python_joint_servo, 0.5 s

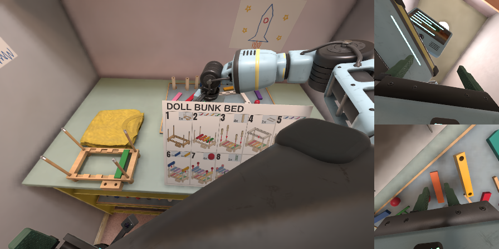R joints 113 55 -108 96 -92 72 -80, 509 -337 63, 0 0 -100, 85 53 0, 37. L joints 1 6 -28 126 164 -71 27, 225 92 306, 0 -20 98, 77 63 13, 110. Torso joints 440. Base. Head -30 50. Camera 162 -39 548, 56 -32 -76, -50 -87 0
right.servo_j([1.972, 0.953, -1.888, 1.669, -1.603, 1.258, -1.405])
right.gripper.move(0.037)
left.servo_j([0.014, 0.102, -0.483, 2.201, 2.858, -1.246, 0.463])
left.gripper.move(0.110)
torso.move(0.440)
base.move(0.000, 0.000, 0.000)
head.move(-0.525, 0.871)

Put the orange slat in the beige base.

right.servo_j([1.908, 0.936, -1.893, 1.586, -1.617, 1.200, -1.461])
